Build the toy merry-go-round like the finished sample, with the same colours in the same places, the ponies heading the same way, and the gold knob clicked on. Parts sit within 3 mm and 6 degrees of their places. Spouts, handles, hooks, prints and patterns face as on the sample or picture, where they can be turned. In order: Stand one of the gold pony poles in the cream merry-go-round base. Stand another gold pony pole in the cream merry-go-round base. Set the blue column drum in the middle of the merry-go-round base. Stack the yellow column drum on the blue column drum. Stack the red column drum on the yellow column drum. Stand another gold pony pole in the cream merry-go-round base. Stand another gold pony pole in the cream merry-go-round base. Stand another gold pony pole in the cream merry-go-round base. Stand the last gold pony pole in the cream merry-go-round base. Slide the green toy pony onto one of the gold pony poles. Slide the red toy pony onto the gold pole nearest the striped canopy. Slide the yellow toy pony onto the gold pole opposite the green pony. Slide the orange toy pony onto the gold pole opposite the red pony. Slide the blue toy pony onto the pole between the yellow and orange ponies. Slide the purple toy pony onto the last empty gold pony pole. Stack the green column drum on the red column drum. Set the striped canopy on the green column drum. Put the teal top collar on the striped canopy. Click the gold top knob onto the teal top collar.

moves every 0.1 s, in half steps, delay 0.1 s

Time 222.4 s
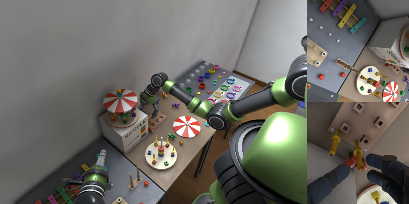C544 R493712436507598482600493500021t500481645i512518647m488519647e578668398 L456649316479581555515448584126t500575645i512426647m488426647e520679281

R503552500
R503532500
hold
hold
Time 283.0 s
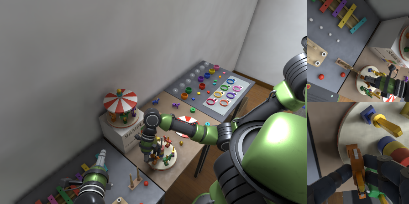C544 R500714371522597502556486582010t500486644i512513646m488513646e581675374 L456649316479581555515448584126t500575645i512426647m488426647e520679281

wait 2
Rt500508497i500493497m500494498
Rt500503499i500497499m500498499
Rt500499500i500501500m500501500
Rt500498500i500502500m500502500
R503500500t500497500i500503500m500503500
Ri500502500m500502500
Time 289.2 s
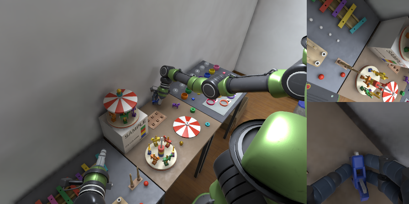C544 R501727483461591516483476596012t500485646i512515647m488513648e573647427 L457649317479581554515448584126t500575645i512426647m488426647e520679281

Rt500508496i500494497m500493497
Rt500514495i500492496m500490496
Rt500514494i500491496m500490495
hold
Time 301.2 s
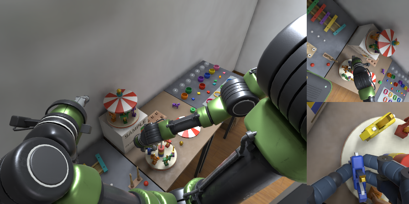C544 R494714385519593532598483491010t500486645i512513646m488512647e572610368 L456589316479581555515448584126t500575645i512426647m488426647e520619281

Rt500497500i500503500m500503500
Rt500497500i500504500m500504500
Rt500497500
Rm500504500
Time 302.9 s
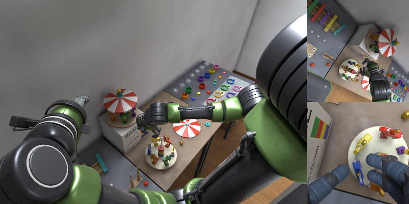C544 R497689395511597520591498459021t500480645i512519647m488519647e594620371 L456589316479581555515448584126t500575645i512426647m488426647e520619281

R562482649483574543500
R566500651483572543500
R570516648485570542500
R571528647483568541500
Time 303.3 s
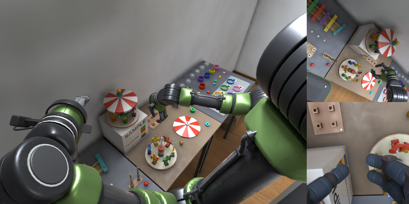C544 R504686415495599510570510430021t500480645i512519647m488519647e602622374 L457589317479581555515448584126t500575645i512426647m488426647e520619281

R573540643485566539500
R573550640485564539500
R575558636485562539500
R576564634487562538500
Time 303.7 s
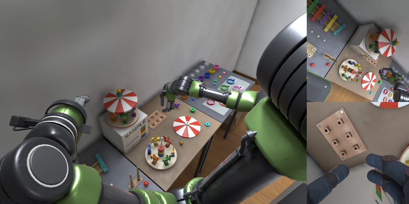C544 R515691438476597506537514408021t500480645i512519647m488519647e608623376 L456589316479581555515448584126t500575645i512426647m488426647e520619281

R578570630487564538500
R581574624487564538500
R581574614488564537500
R577570602490562536500
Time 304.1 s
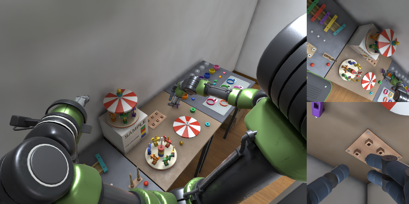C544 R528703461457590510497509401021t500480645i512519647m488519647e608622382 L456589317479581555515448584126t500575645i512426647m488426647e520619281

R564558579492554532500
R546544553494544525500
R528526529495530516500
hold
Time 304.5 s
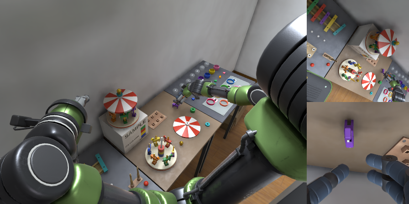C544 R537712473446582520468502405021t500480645i512519647m488519647e606621388 L457589317479581554515448584126t500575645i512426647m488426647e520619281

R506504505
hold
hold
hold
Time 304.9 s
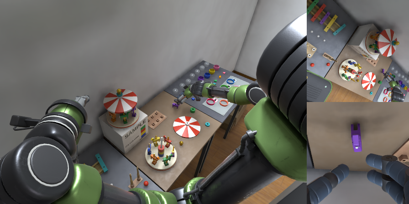C544 R538713475445581522463500407021t500480645i512519647m488519647e605621389 L457589317479581554515448584126t500575645i512426647m488426647e520619281

hold
R502506499e500508500 L502506499e498508501
R502516499e500520500 L502518499e498518501
R502524499e500526500 L503524498e498526501
R502520499e500522500 L504520499e498522501
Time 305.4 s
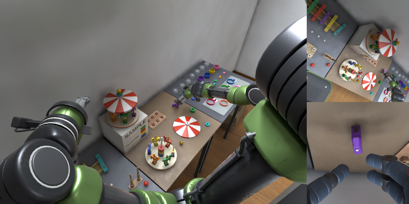C544 R538715475445581522463500407021t500480645i512519647m488519647e605622389 L456591317479581554515448584126t500575645i512426647m488426647e520620281

hold
hold
hold
hold
R500508500 L502500499
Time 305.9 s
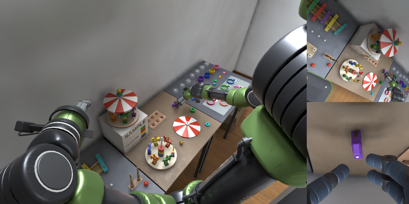C544 R538717475445581522463500407021t500480645i512519647m488519647e606624388 L457593317479581554515448584126t500575645i512426647m488426647e520623281

R496518501501500502500
R496528501
R497532502
R500534500
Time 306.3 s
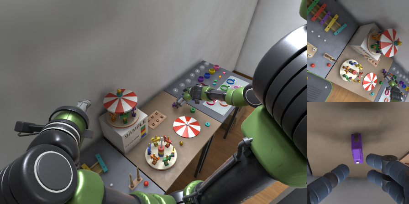C544 R537720475445581522463500407021t500480645i512519647m488519647e604624390 L456593316479581555515448584126t500575645i512426647m488426647e520623281

R502532499
R502528499
R502522499
R502516499
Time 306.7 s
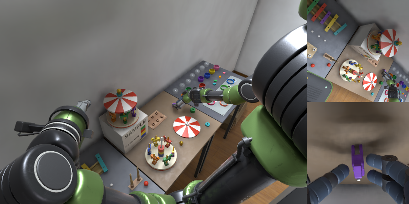C544 R537726475445580522463500407021t500480645i512519647m488519647e599621396 L456593317479581554515448584126t500575645i512426647m488426647e520623281

R502510499
R502508499
R502506499
R502504499
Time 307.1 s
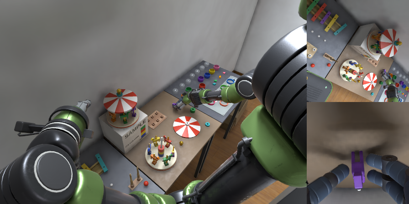C544 R537727475445580522463500407021t500480645i512519647m488519647e597620399 L456593317479581554515448584126t500575645i512426647m488426647e520623281

hold
hold
Rt500504500i500496500m500495500
Rt500505500i500495500
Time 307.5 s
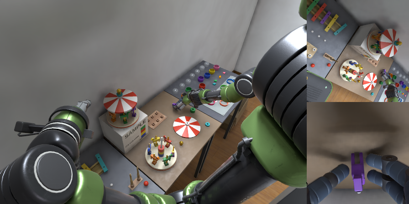C544 R537728475445580522463500407021t500480645i512518647m488519647e597619400 L457593316479581555515448584126t500575645i512426647m488426647e520623281

R502500499500498500500m500495500
Rt500505500i500495500m500494500
Rt500505500i500495500m500494500
Rt500499500i500498500m500499500
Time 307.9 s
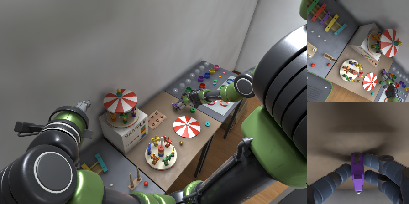C544 R537728475445580522464500407012t500485646i512515647m488514647e597619400 L456593316479581555515448584126t500575645i512426647m488426647e520623281

Rt500503498i500498499m500497498
Rt500507497i500496498m500495497
Rt500510496i500494498m500493497
hold
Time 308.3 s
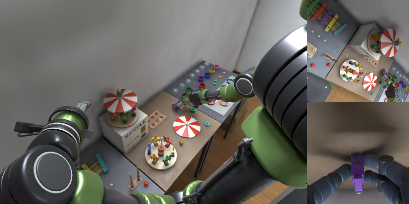C544 R537728475445580522464500407011t500486645i512514646m488513647e597619400 L456593316479581555515448584126t500575645i512426647m488426647e520623281

R504498499t500508497i500493498
Rt500507497
hold
hold
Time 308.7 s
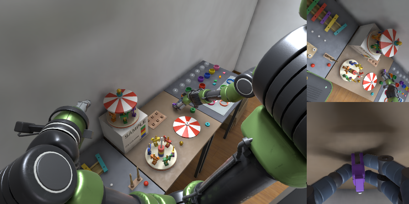C544 R537728475445580522464500407010t500486645i512514646m488513647e597619400 L456593316479581555515448584126t500575645i512426647m488426647e520623281

hold
R502496499
R502492499
R502488499t500506498i500495498m500494498
R502484499500502500500t500505498m500495498
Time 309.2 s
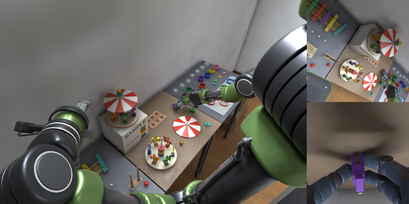C544 R537728475445581522464500407010t500486645i512514646m488513647e597620399 L456593317479581554515448584126t500575645i512426647m488426647e520623281

R503482498497508502500
R502480496495518506500
R500480490490538513500i500496499
R500480480483558518500
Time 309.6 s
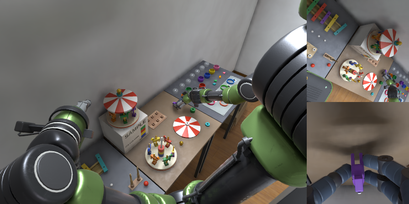C544 R537725475445580523459498409010t500486645i512514646m488513647e599621396 L457593317479581554515448584126t500575645i512426647m488426647e520623281

R497480470480576523500
R498482458476584524500
R495482448476590524500t500506498i500495498
R495482441477592523500t500507498i500494498m500494498
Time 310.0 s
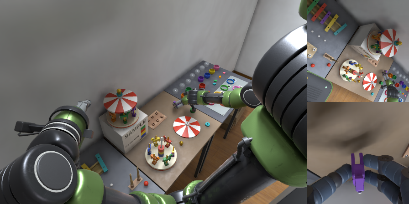C544 R536722471447577537428483433011t500486645i512514646m488513647e601623390 L456593317479581554515448584126t500575645i512426647m488426647e520623281

R493482435479594522500m500493498
R492482431481594518500
R491482426481594515500
R490482425483596513500t500508497i500494498
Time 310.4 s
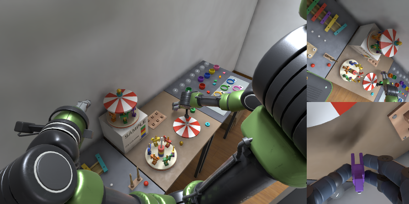C544 R535719461461576552408468479010t500486645i512514646m488513647e599624385 L456593316479581554515448584126t500575645i512426647m488426647e520623281

R488480423483596513500
R487478421484596512500
R489478420485596509500
R487476421486596508500
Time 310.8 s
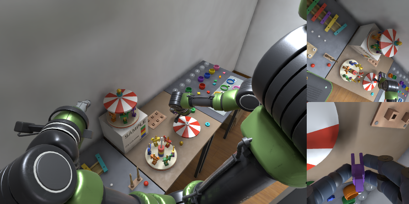C544 R533716447489579560416461536010t500486645i512514646m488513647e591622385 L456593316479581554515448584126t500575645i512426647m488426647e520623281

R489476420486598508500
R487474421488598507500
R486474420486598505500
R486472420486598505500
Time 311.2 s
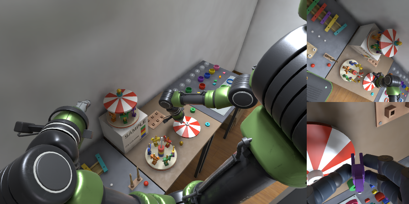C544 R532712435516583553448461576010t500486645i512514646m488513647e583618386 L456593316479581554515448584126t500575645i512426647m488426647e520623281

R486472420486598505500
R486470420486598505500
R487470421486598505500
R487468421484598505500
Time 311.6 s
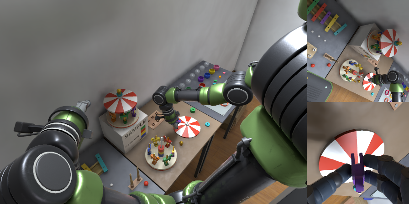C544 R530709423535587536489466593010t500486645i512514646m488513647e580617387 L456593316479581555515448584126t500575645i512426647m488426647e520623281

R489468420484598505500
R489468420482598506500
R490468419482598506500
R490466419479598506500
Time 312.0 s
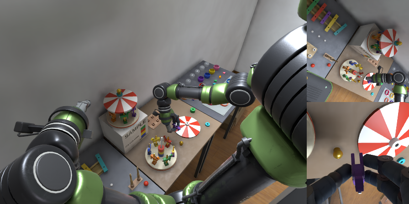C544 R527704408543590503545475586010t500486645i512514646m488513647e585619386 L456593316479581555515448584126t500575645i512426647m488426647e520623281

R493466419479596506500
R493468422478596507500
R494472424473596508500
R495474428472594509500
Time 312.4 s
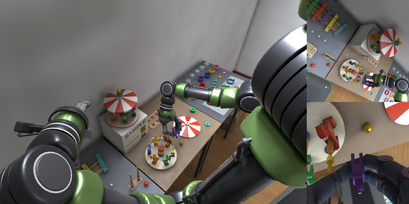C544 R526699396536590476580484558010t500486645i512514646m488513647e593622383 L456593316479581555515448584126t500575645i512426647m488426647e520623281

R498480438470590510500
R500486452470584510500
R501494466473570508500
R502500480478554507500
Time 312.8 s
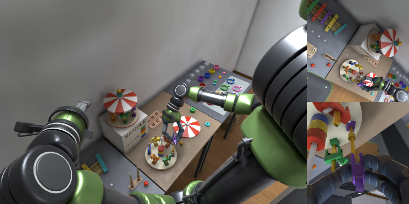C544 R524696386510585448599495512010t500486645i512514646m488513647e609627375 L456593316479581555515448584126t500575645i512426647m488426647e520623281

R501502492486534505500t500504499i500496499m500495498
hold
hold
Rt500505498
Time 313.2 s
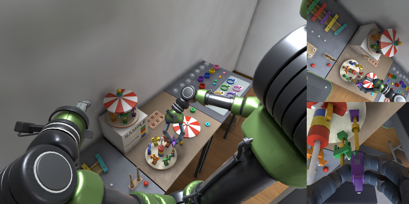C544 R524697384500582442600498497011t500485645i512514646m488513647e613627373 L456593316479581555515448584126t500575645i512426647m488426647e520623281

hold
hold
R507518499502500503500
R509536498504500505500
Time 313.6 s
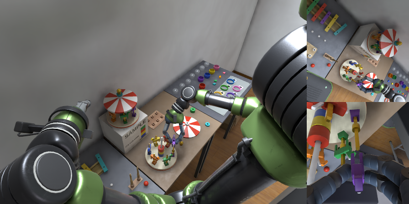C544 R524697384500582442600498497011t500486645i512514647m488513647e613627373 L456593316479581555515448584126t500575645i512426647m488426647e520623281

R509542498
R507538499
R503528500
R503524500
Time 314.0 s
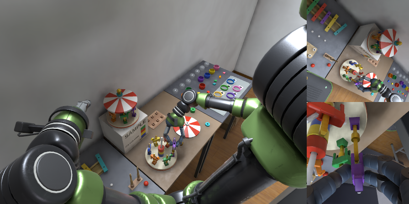C544 R525703384498582443600500497011t500486645i512514647m488513647e613627373 L456593316479581555515448584126t500575645i512426647m488426647e520623281

R503524500
R503528500
R503536500
R501542502
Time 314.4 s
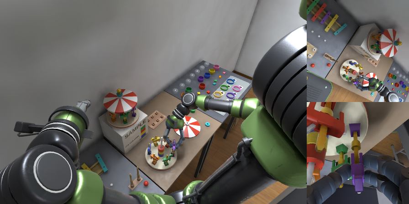C544 R525707384498582443600500497011t500486645i512514647m488513647e612627374 L456593316479581555515448584126t500575645i512426647m488426647e520623281

R501540502
R501536502
R503526500
R503520500
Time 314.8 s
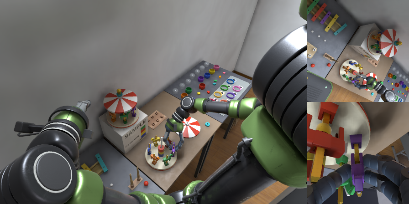C544 R525713384498582443600500497011t500486645i512514647m488513647e609627376 L456593316479581554515448584126t500575645i512426647m488426647e520623281

hold
hold
hold
hold
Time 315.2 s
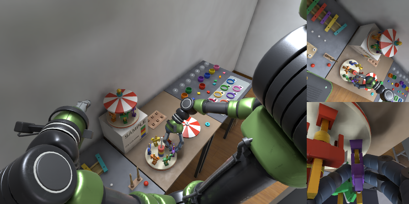C544 R525715385498582443600500497011t500486645i512514647m488512647e608626377 L456593316479581555515448584126t500575645i512426647m488426647e520623281

Rt500504499m500497499
Rt500501500i500499500m500499500
Rt500499500i500501500m500501500
Rt500498500i500502500m500502500
Rt500497500i500504500m500503500
Rt500497500m500503500
Rm500504500
hold
R503496500
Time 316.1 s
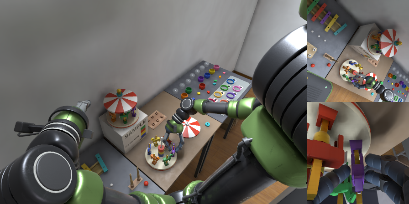C544 R525715385498582443600500497019t500481646i512518647m488517647e608626377 L456593316479581555515448584126t500575645i512426647m488426647e520623281

R503482500
R503462500
R503440500
R503426500
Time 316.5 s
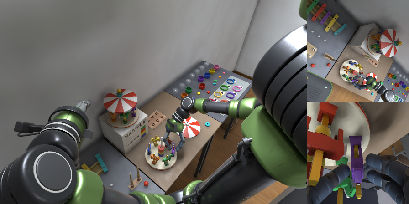C544 R525712385498582443600500497020t500481646i512518647m488518647e609627376 L456593316479581555515448584126t500575645i512426647m488426647e520623281

R508430507503502498500
R513444520508504497500
R528466546511508494500
R543486575514510492500
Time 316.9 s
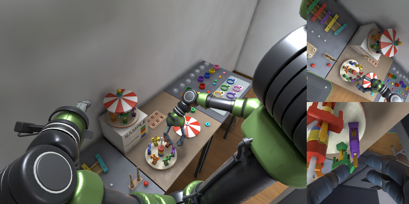C544 R527702387498584446600499495020t500481646i512518647m488518647e615627373 L456593316479581555515448584126t500575645i512426647m488426647e520623281

R558504604517510492500
R568518624518510491500t500496500i500504500m500503500
R573526636521508491500t500490500i500510500m500509500
R573532640522508493500i500509500
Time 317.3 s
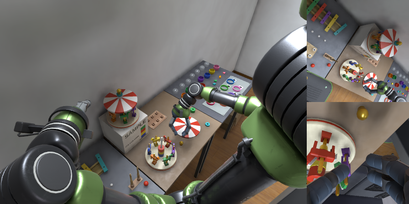C544 R534703402499588453599495489023t500480646i512520647m488519647e616627373 L456593316479581555515448584126t500575645i512426647m488426647e520623281

R572534642522508493500
R572534644524508494500
R570534646525508496500
R567532648528508496500
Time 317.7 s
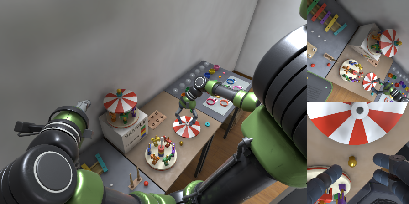C544 R545708425500593463599494484039t500471646i512527647m488527647e613627377 L456593316479581555515448584126t500575645i512426647m488426647e520623281

R566532647529508495500
R561530647530508497500
R559532641533510497500
R553532631537510499500
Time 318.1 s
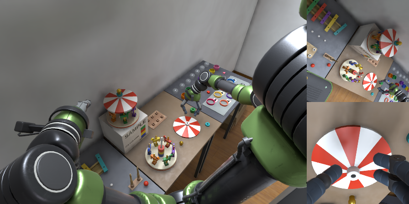C544 R556714451500598480597495478039t500471646i512528647m488527647e610625388 L456593317479581555515448584126t500575645i512426647m488426647e520623281

R544530602537510499500
R532526574533510500500
R520520542524508499500
R510510520516504501500
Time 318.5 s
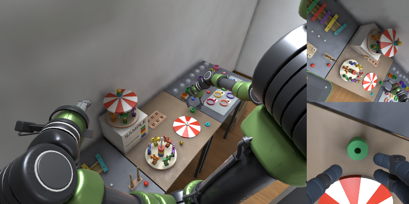C544 R562719466500600497596499472039t500471646i512528647m488527647e610624392 L457593317479581554515448584126t500575645i512426647m488426647e520623281

hold
R503500500503500500500
hold
hold
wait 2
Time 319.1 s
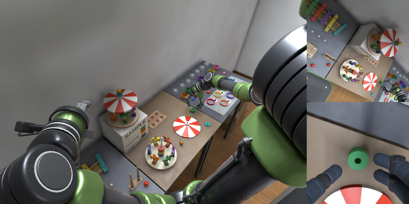C544 R563719467500600500596500472039t500471646i512528647m488527647e611624391 L457593317479581554515448584126t500575645i512426647m488426647e520623281

R499500498
hold
hold
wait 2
R500508500
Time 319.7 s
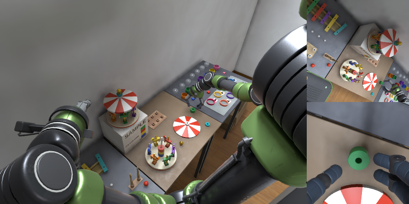C544 R562720467500600500596500472039t500471646i512528647m488527647e610624391 L456593317479581554515448584126t500575645i512426647m488426647e520623281

R500520500
R500532500
R500536500
R500534500
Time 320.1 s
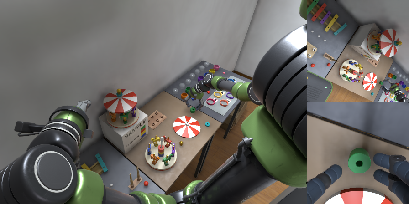C544 R562724467500600500596500472039t500471646i512528647m488527647e609623394 L457593317479581554515448584126t500575645i512426647m488426647e520623281

R502528499
R502520499
R502516499
hold
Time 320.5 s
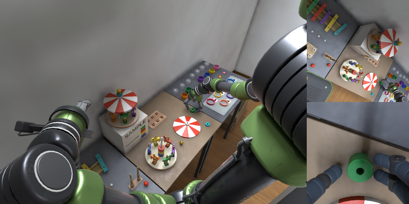C544 R562728467500600500596500472039t500471646i512528647m488527647e608623397 L456593317479581554515448584126t500575645i512426647m488426647e520623281

hold
R502500499
Rt500504500i500495500m500495500
Rt500505500i500494500m500494500
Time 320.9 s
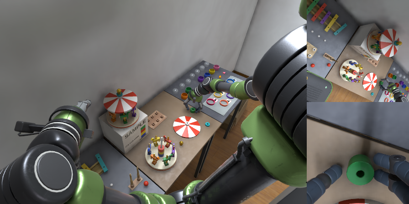C544 R562728467500600500596500472039t500471646i512528647m488527647e608622398 L457593317479581554515448584126t500575645i512426647m488426647e520623281

Rt500505500
Rt500505500i500494500m500494500
Rt500505500i500494500m500494500
Rt500505500i500494500m500494500
